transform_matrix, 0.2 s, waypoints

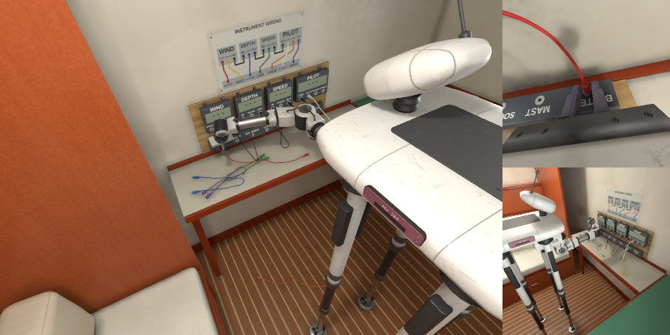R 872 306 874, 51 0 -86, -1 100 -1, 21. Base. Camera -189 524 1705, 69 -24 -68, -42 -90 -11
matrix: -0.858 -0.010 0.513 0.872 -0.013 1.000 -0.002 0.306 -0.513 -0.009 -0.858 0.874; gripper: 0.021
base: 0.000 0.000 0.000

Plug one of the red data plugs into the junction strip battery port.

matrix: -0.857 -0.010 0.515 0.873 -0.013 1.000 -0.002 0.306 -0.515 -0.008 -0.857 0.873; gripper: 0.025
